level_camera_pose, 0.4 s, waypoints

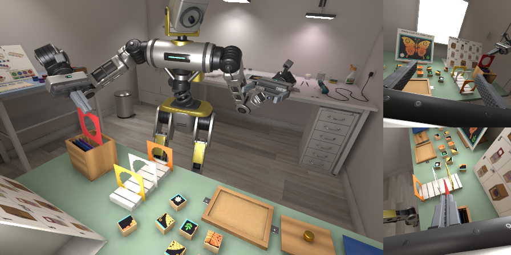R -315 248 559, 62 66 -43, -56 -1 -83, 1. L 243 201 641, -71 7 -70, -70 -3 71, 110. Base. Camera 501, 2 47 88, 100 -5 0
R421562390562566457444499417001 L561550410429507430430497571110 B500500500

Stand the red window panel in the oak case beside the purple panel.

R415565397561566456442500419000
